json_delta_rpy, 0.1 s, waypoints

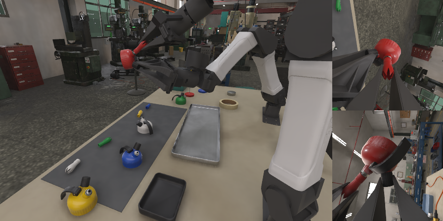R 498 145 263, 54 81 24, 30 8 -95, 17. L 474 149 327, 82 1 -57, 57 -11 82, 17. Camera 178 583 363, 41 -81 -43, -89 -46 1

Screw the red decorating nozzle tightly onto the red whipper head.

{"right": {"position": {"x": 1.0, "y": -1.1, "z": -0.1}, "rotation": {"roll": 0.5, "pitch": -0.3, "yaw": -0.3}, "grip": 0.10}, "left": {"position": {"x": 1.3, "y": -1.1, "z": -0.1}, "rotation": {"roll": 5.6, "pitch": 0.7, "yaw": -3.7}, "grip": 0.40}}
